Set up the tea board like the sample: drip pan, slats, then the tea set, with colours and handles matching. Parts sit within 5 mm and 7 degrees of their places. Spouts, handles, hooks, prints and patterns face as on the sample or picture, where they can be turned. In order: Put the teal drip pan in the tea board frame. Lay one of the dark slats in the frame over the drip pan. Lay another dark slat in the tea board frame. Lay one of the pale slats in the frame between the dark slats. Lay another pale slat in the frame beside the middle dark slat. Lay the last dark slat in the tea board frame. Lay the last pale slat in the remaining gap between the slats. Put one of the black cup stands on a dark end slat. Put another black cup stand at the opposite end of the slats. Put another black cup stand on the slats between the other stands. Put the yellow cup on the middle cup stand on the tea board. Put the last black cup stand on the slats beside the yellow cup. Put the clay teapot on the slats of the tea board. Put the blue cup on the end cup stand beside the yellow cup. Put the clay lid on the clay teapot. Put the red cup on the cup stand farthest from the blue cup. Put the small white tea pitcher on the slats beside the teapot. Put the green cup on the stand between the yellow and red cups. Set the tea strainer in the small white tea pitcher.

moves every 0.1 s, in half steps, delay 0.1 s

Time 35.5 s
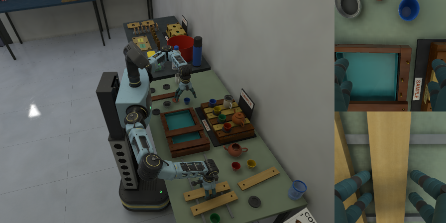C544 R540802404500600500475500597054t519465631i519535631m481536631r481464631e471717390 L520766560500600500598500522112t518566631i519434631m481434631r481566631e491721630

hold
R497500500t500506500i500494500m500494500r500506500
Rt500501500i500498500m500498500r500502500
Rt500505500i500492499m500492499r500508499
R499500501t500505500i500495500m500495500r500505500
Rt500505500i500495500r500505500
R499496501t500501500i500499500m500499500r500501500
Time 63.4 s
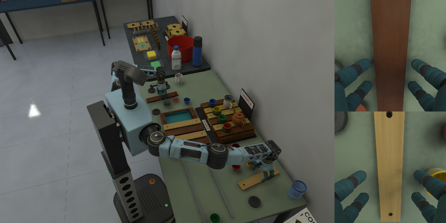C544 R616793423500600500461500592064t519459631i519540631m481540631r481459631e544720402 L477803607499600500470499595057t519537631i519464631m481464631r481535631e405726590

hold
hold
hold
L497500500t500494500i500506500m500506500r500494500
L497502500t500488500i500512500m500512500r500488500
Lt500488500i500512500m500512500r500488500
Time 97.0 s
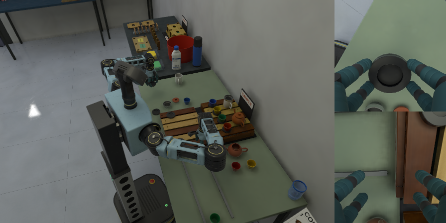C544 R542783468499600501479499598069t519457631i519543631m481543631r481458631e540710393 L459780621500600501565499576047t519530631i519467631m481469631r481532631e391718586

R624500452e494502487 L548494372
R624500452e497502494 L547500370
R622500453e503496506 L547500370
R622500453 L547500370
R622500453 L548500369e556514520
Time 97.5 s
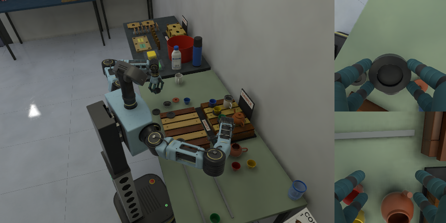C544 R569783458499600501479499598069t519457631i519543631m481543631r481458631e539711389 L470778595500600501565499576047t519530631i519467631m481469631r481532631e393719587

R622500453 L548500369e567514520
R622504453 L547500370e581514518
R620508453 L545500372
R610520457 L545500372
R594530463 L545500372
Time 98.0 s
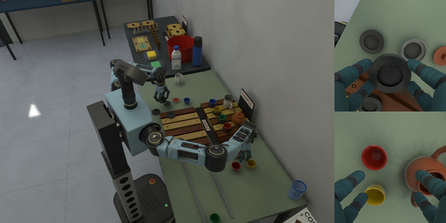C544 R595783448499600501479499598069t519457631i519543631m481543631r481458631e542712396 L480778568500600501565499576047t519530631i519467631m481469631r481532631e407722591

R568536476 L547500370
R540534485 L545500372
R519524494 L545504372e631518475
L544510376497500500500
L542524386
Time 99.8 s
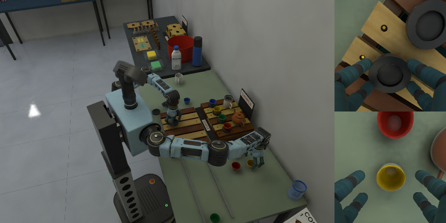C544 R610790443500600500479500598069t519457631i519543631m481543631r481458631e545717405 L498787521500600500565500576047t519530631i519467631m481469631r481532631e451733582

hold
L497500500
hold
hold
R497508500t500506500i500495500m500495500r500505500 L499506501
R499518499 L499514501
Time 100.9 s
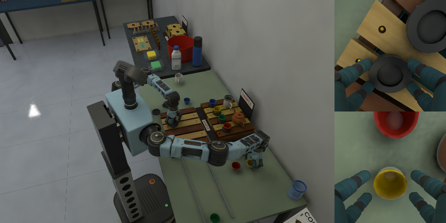C544 R610797443500600500478500598054t519466631i519535631m481536631r481465631e545720407 L499790521500600500565500576047t519530631i519467631m481469631r481532631e451734582

Rt500502500i500497500m500497500r500503500
Rt499500500i500499500m500499500r500501500
Rt500499500i500501500m500501500r500499500
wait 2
R497500500t500512500i500488500m500488500r500512500 Lt500499500i500503500m500502500r500497500
L497502500t500499500i500501500m500499500r500500499
Rt500512500i500488500m500488500r500512500 Lt500502500i500498500m500498500r500502500
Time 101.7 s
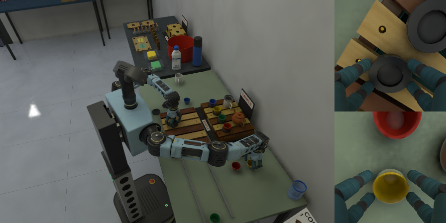C544 R610798443500600500478500598040t519472631i519529631m481529631r481471631e545721407 L498790521500600500565500576048t519530631i519467631m481469631r481532631e451734582

Rt500501499i500497499m500497499r500502499 Lt500505500i500496500m500496500r500504500
Rt500501499i500496498m500495498r500504498 Lt500512500i500489500m500489500r500511500
R496498501 L499498501t500514500i500489500m500489500r500511500
R491484505 L496486504t500513499i500489499m500492500r500507500
R484466509i500497499r500504499 L488472514t500506499i500496499m500497500r500502500
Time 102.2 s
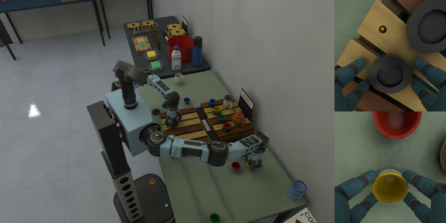C544 R610798443500600500478500598034t519475631i519525631m481526631r481474631e545721407 L498790521500600500565500576069t519543631i519457631m481459631r481542631e451734581

R472440517 L471462537t500499500i500501500
R458418528e491454473 L452462563
R439406540e489450467 L434472588
R421406553e487448471 L423484603t500498500
R407422564e490464477 L417494611i500501500
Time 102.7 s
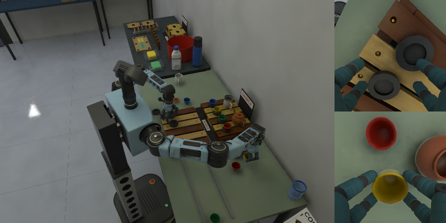C544 R602784448501600500478500598034t519475631i519525630m481526631r481474631e544714401 L490783533500600500565500576071t519544631i519457631m481457631r481543631e440730587

R396440570e492472485 L417498614
R390462576e496480496 L417506614
R386482577e500484506 L419518610
R383494580 L428536599
R383498580 L440552582
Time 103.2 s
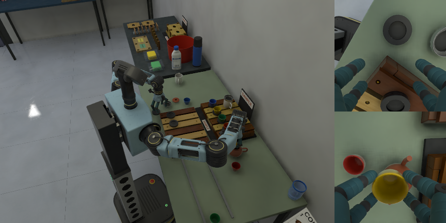C544 R580775464501600500478500598034t519475631i519525630m481526631r481474631e542708398 L473785556500600499565500576069t519543631i519457631m481457631r481543631e407724591

R384498581 L456556556
R384500581e512488549 L474548534
R382500581e512486554 L487528515
R382500581e511484566
R380500580
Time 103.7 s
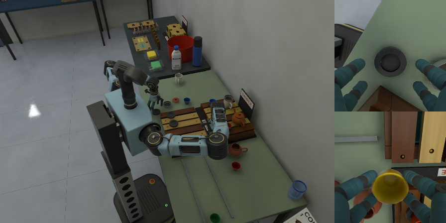C544 R556774481501600500478500598034t519475631i519525630m481526631r481474631e544706405 L466794566500600500565500576069t519543631i519457631m481457631r481543631e395721587

R382500581 L499500499
R383500580
R382500581e498490596
R382500581e491486603
R382498581
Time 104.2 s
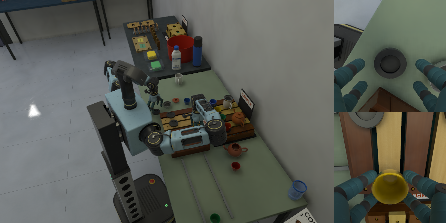C544 R531774498501600500478501598034t519475631i519525630m481526631r481474631e545703423 L466795567500600500565500576069t519543631i519457631m481457631r481543631e394722587

R380500580
R383502580
R389506574
R399510568
R420516552e464508576
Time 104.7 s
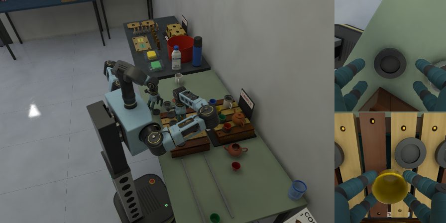C544 R507775515501600499478501598034t519475631i519525630m481526631r481474631e540702446 L466795567500600500565500576069t519543631i519457631m481457631r481543631e394722587

R443518536
R468514518
hold
hold
hold
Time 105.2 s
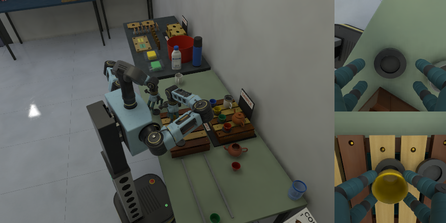C544 R498778521500600500478500598034t519475631i519525630m481526631r481474631e535704457 L466795567500600500565500576069t519543631i519457631m481457631r481543631e395722587

hold
hold
hold
R502500496 L500498494
hold
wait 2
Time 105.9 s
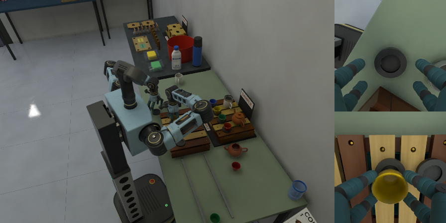C544 R498778521500600500478500598034t519475631i519525630m481526631r481474631e535704457 L466794566500600500565500576069t519543631i519457631m481457631r481543631e395722587

hold
R500510497500502500500 L500510497t500497500i500504500m500504500r500496500
R500518497 L500522497t500495500i500507500m500507500r500493500
R500522497 L500538497t500497500i500504500m500504500r500496500
R500520497 L499548499t500501500i500499500m500499500r500501500
L499544499t500502500r500502500
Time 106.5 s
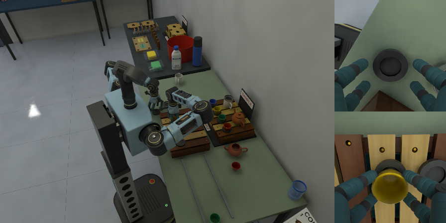C544 R498781521500600500479500598034t519475631i519525630m481526631r481474631e535705457 L466799566500600500565500576061t519539631i519462631m481462631r481538631e396723588

L499532499i500498500
L500516497m500499500
hold
hold
hold
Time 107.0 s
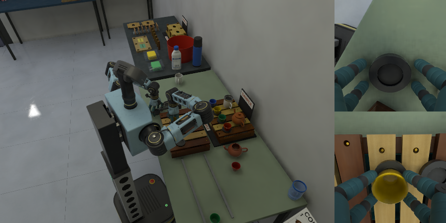C544 R498782521500600500479500598034t519475631i519525630m481526631r481474631e535706457 L466804566500600500565500576065t519541631i519460631m481460631r481540631e397725588

R500500497i500498500m500497499r500503499 L499500499t500494500i500506500m500506500r500494500
R500502497t500501500i500499500m500499500r500501500 Lt500488500i500512500m500512500r500488500
Rt500499500i500501500m500501500r500499500 Lt500488500i500512500m500512500r500488500
Rt500496500i500503500m500503500r500497500 L500500497t500498500i500503500m500504500r500497500
Rt500494500i500505500m500505500r500495500 Lt500499499i500504499m500503499r500496499
R497498497t500483500i500516500m500516500r500483500
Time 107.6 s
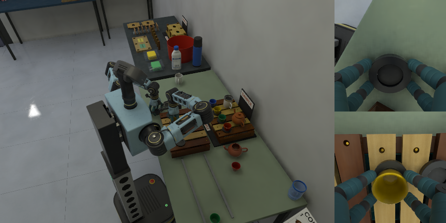C544 R498782521500600500479500598038t519472631i519527631m481528631r481472631e535706457 L466805566500600500565500576049t519532631i519467631m481468631r481533631e397725588

R497484497t500486500m500514500r500486500 Lt500499500
R502468496t500490500 L499496499
R518450487m500504500r500496500 L497484497
R539444475i500502500 L499468496i500503500
R571456457500504500500 L499440496m500502500
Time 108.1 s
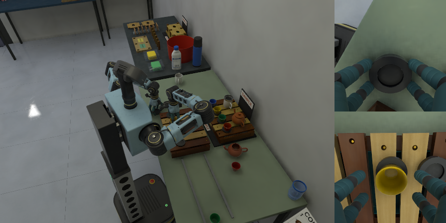C544 R500777520500600500479500598067t519458631i519541631m481541631r481458631e536704456 L466804566500600500565500576048t519532631i519468631m481469630r481533631e397724588

R596476442500506500500e533486418 L500412497
R609492433500510500500 L500390497
R615498430499510499500 L500378497r500496500
R615498430499512499500 L497370497
R615498430499512499500 L499368499
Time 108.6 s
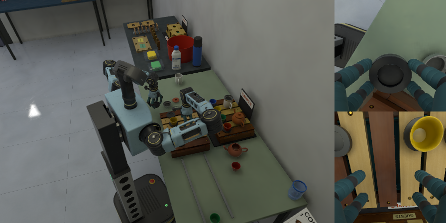C544 R521773509500600501484499599068t519458631i519542631m481542631r481458631e543702438 L466783566500600500565500576048t519532631i519468631m481468631r481533631e393720587

R615500430499512499500e511502414 L500366497
R616500429499512499500 L505370493
R618500430499514499500 L522384477
R618500430500514500500e502510458 L544404457e591488528
R618500430500512500500e498510445 L571438435
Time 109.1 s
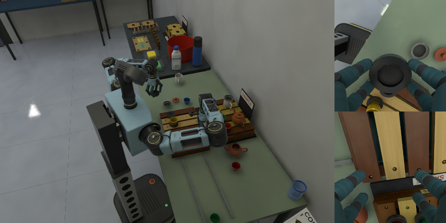C544 R546773494500600500493500600068t519458631i519542631m481542631r481458631e545703420 L468756564500600500565500576048t519532631i519468631m481468631r481533631e395717588

R618500430500512497500 L588466422
R616500429500512497500 L596488412
R615500430500512497500 L597496411
R614504432499512499500 L596498410
R612514433499512499500 L596500410
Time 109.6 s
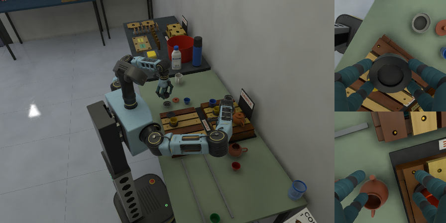C544 R572773480500600501502499600068t519458631i519542631m481542631r481458631e545706409 L488751548499600500565500576048t519532631i519468631m481468631r481533631e425715592

R599532439499512499500e503520500 L595500405e631480456
R584546450500510497500e505520509 L592500402e620468447
R558550466 L582500398e610464440
R533542480 L567502393e602478434
R513526491 L532512390
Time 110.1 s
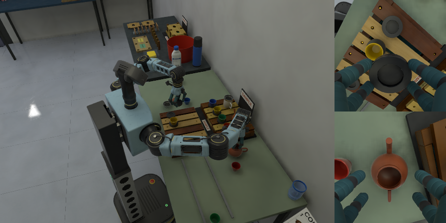C544 R591781469499600500509500600068t519458631i519542631m481542631r481458631e545710408 L507751528499600501565501576048t519532631i519468631m481468631r481533631e453711582

R503512497 L496528392
L473558408
L465588426
L470610446
L475618458
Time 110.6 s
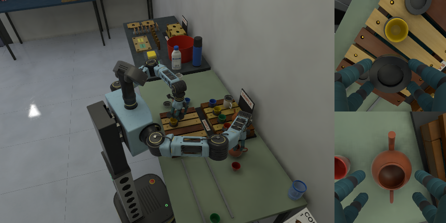C544 R592783468500600500509500600068t519458631i519542631m481542631r481458631e545712409 L507762508500600501565500576048t519532631i519468631m481468631r481533631e466713573

L479616465
L482604471
L483582478
L487556485
L490530492
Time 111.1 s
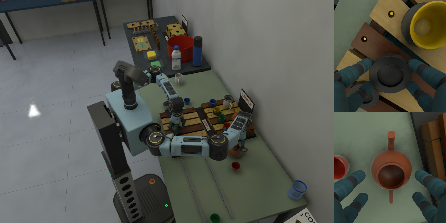C544 R592783468500600500509500600068t519458631i519542631m481542631r481458631e545712409 L503784501500600500565500576048t519532631i519468631m481468631r481533631e469724569

hold
hold
L497500500
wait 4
R494496503 L496498504
hold
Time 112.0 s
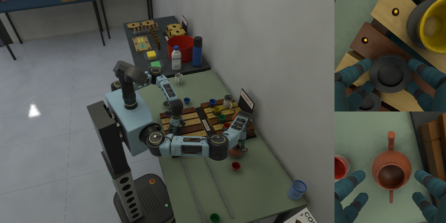C544 R592783468500600500509500600068t519458631i519542631m481542631r481458631e545712409 L503787500500600500565500576048t519532631i519468631m481468631r481533631e470726569

hold
hold
hold
R497516503t500488500i500512500m500512500r500488500 L499508501
R497536503 L501514501
R497562503499502501500m500511500 L500516503
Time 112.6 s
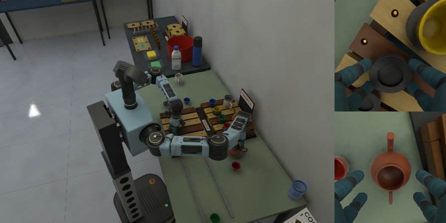C544 R592785469500600500509500600077t519453631i519546631m481546631r481454631e545712409 L503787500500600500565500576048t519532631i519468631m481468631r481533631e469726569

R497578503 L500514503
R496570501 L499508501
R497552500
R497526500
hold
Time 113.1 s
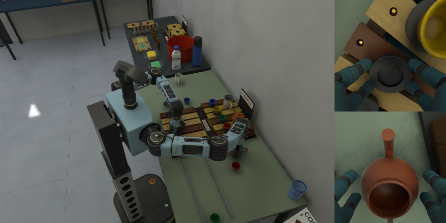C544 R592798469499600500510500599091t519446631i519553631m481554631r481447631e546718412 L503790501500600500565500576048t519532631i519468631m481468631r481533631e469727569

R497502500
hold
hold
hold
Rt500512500i500487500m500489500r500512500 L497500500i500502500m500501500r500498500
R497500500 L497502500i500499500m500499500r500499500
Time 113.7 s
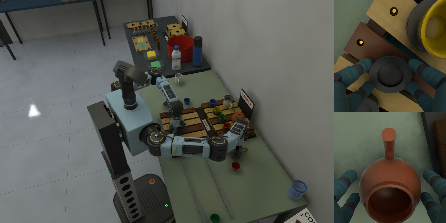C544 R592799469500600500510500599088t519448631i519552631m481552631r481448631e546719412 L503790501500600500565500576048t519532631i519468631m481468631r481533631e469727569

Rt500512500i500488500m500489500r500512500 Lt500502500i500498500m500498500r500502500
Rt499500500i500498500m500499500r500502500 Lt500505500i500496500m500496500r500504500
Rt500503500i500492500m500494500r500507500 Lt500511500i500490500m500489500r500511500
R499496501t500507500i500486500m500488500r500512500 L499498501i500488500r500512500
R497484500t500508500m500487500r500514500e501488501 L499484501i500488499r500512499
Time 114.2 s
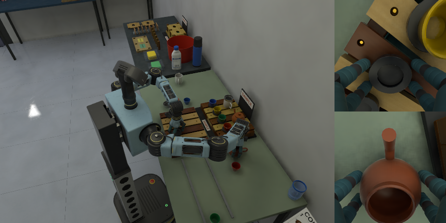C544 R592800469500600500510500599074t519455631i519546631m481547631r481454631e546719412 L503790501500600500565500576060t519539631i519462631m481462631r481538631e469727569

R496466501 L499466501i500495500m500497500r500507499
R491436502500502500500 L498438510i500500501r500501500
R480414508500508500500 L502422526i500502500r500497500
R457402518500524500500 L513428559i500502500
R431408531500544500500 L521448592
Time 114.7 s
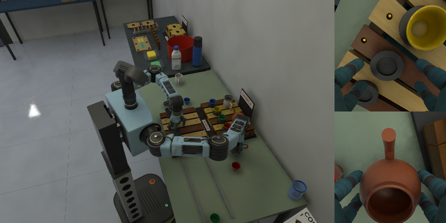C544 R590789469500600500513500599073t519455631i519545631m481545631r481455631e546715410 L504780503500600500565500576071t519543631i519456631m481457631r481545631e468723570

R406432542500560500500e495460491 L529472617i500501500
R390460552500568500500 L529488630
R380482555500572500500 L531496634
R376492557500574503500 L532498633
R374496555501574501500 L532498633
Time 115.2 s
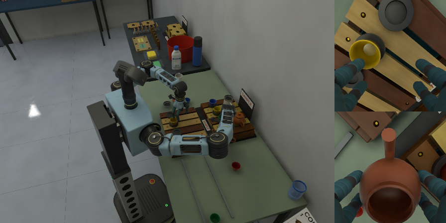C544 R570778479501600500555499584073t519455631i519545631m481545631r481455631e545707408 L510775528500600499565501576070t519543631i519457631m481457631r481543631e456720581

R374498555501574501500e504486540 L532498633
R374500555501574501500e503482548 L532500633
R376502554501574501500e502480558 L532500633
R382506551501568501500 L532502633
R393510546501558501500 L532504630
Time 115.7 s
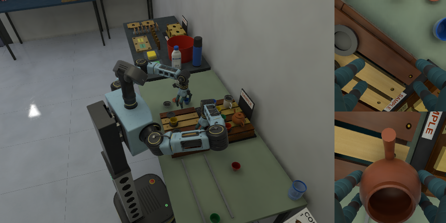C544 R544778491501600500590499543073t519455631i519545631m481545631r481455631e545704415 L518775557499600499565501576070t519543631i519457631m481457631r481543631e447719586

R419514536501540501500 L531516629
R445518523501522501500 L530534622
R470514511500510503500 L526556603
L520572582
L513568553
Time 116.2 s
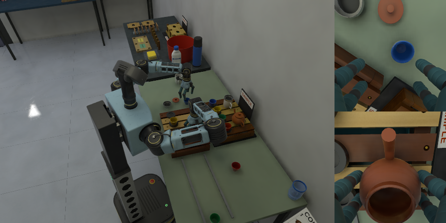C544 R530782497500600500598500521073t519455631i519545631m481545631r481455631e545703425 L524781583499600498565502576070t519543631i519457631m481457631r481543631e447721586

L507554531
L502530511
hold
L499504499
hold
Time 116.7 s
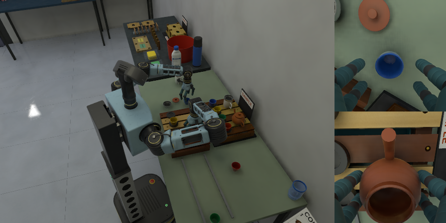C544 R530782497500600500598500521073t519455631i519545631m481545631r481455631e545704426 L525790588500600499565501576070t519543631i519457631m481457631r481543631e449725584

hold
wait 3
R500500494 L500498494
hold
hold
hold
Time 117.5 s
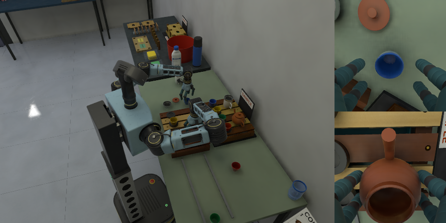C544 R530782497500600500598500521073t519455631i519545631m481545631r481455631e545704425 L526790588500600500565500576070t519543631i519457631m481457631r481543631e449725584

hold
R499504499 L496506498t500495500i500505500m500506500r500494500
R499512499501500499500 L496516498501500499500
R499516499 L496530498t500495500i500505500
R499512499 L496538498t500495500i500505500m500505500r500495500
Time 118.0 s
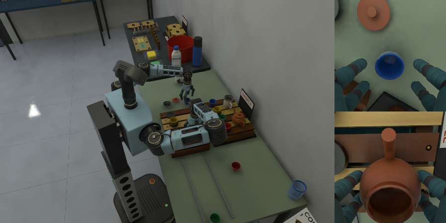C544 R530783497500600500598500521073t519455631i519545631m481545631r481455631e545704425 L526792588500600500565500576062t519539631i519461631m481462631r481539631e449726584

R499506499 L496536498t500495500i500505500m500504500r500495500
R499502499 L496526498t500498500i500503500r500497500
L497514497t500495499i500508499m500509499r500492499
Lt500498500i500503500m500503500r500497500
Lt500494499i500508499m500507499r500492499
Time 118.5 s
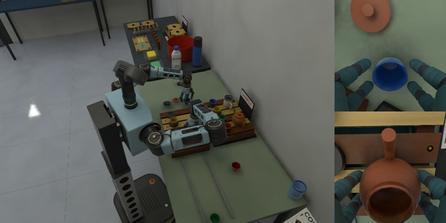C544 R530785497500600500598500521073t519455631i519545631m481545631r481455631e545705426 L525798588500600500565500576050t519533630i519467631m481468630r481533630e449728584

L499498499t500501501i500498501m500497501r500502501
hold
hold
R497500497t500504500i500493500m500494500r500507500 L499500499t500488500i500512500m500512500r500488500
R497502497t500499500i500499500m500499500r500499500 Lt500488500i500512500m500512500r500488500
Rt500498500i500502500m500502500r500498500 Lt500488500i500512500m500512500r500488500
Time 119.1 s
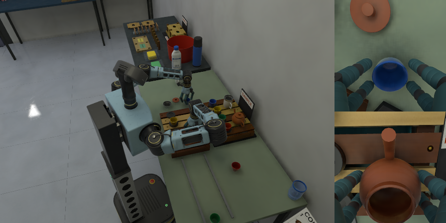C544 R530785497500600500598500521073t519455631i519545631m481546631r481455631e545705426 L525798588500600500565500576047t519531631i519468632m481469631r481531631e449729584

R499502499t500496500i500504500m500504500r500496500 Lt500499499i500504499m500504499r500496499
Rt500489500i500511500m500511500r500490500 Lt500499499i500505498m500505498r500496498
R499498499t500489500i500511500m500511500r500490500 L497498497
R499486499t500493500i500508500m500507500r500493500 L495488494t500498499
R500470500i500503500m500502500 L492472488i500504499m500504499e494480505
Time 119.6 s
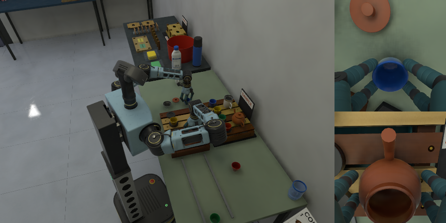C544 R530785497500600500598500521091t519446631i519553631m481554631r481446631e545705426 L525799588500600500565500576034t519525631i519475631m481475631r481526631e449729584

R500446503 L484448477e488472511
R501428507 L476428465
R504416516e491464505 L464414449
R506418522e491468514 L455412436
R507442526e492476521 L445420423
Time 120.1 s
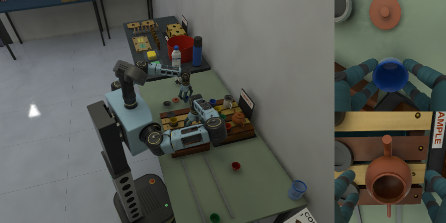C544 R531774498500600501598500521096t519444631i519556631m481556631r481444631e544701425 L522788583501600501565499576034t519525631i519475631m481475631r481526631e445723586

R509470527 L438436411
R505490520 L432456402
L428474398
L425488395
L426496392
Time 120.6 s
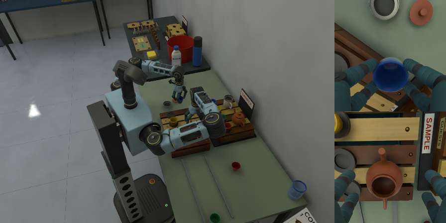C544 R532767504500600500598500521096t519444631i519556631m481556631r481444631e543698429 L509775565501600501565498576034t519525631i519475631m481475631r481526631e436719590

L430506399
L438512411
L452516433497500503500
L467518452
hold
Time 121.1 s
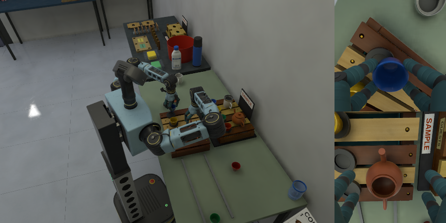C544 R532767503500600500598500521096t519444631i519556631m481556631r481444631e543698429 L496776545501600501565498576034t519525631i519475631m481475631r481526631e434720590

L491506487
hold
hold
hold
L501510499
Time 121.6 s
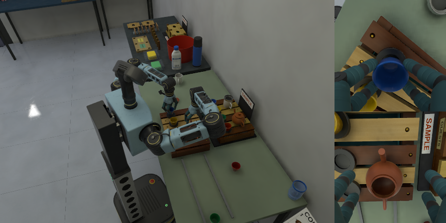C544 R532767503500600500598500521096t519444631i519556631m481556631r481444631e543698429 L493778542500600500565500576034t519525631i519475631m481475631r481526631e434721590

L503520497
L503524497
L500520497
L499512499
hold
